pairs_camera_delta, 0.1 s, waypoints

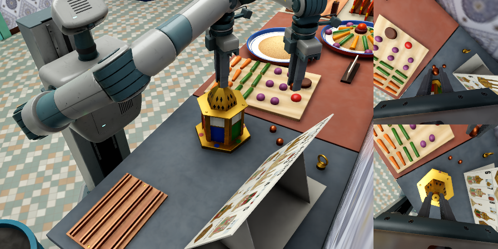R 110 -137 989, 8 73 67, 35 61 -71, 23. L 338 -127 990, 8 74 67, 23 64 -73, 22. Base. Camera 794, -8 -74 -67

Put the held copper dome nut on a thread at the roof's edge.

R: position x=+1 y=+5 z=+4 rotation rx=-0.2 ry=+0.1 rz=-0.1 grip=-23 | L: position x=+1 y=-1 z=+0 rotation rx=+0.3 ry=-0.3 rz=+0.0 grip=-7 | base forward=+0 left=+0 turn_left=+0.0
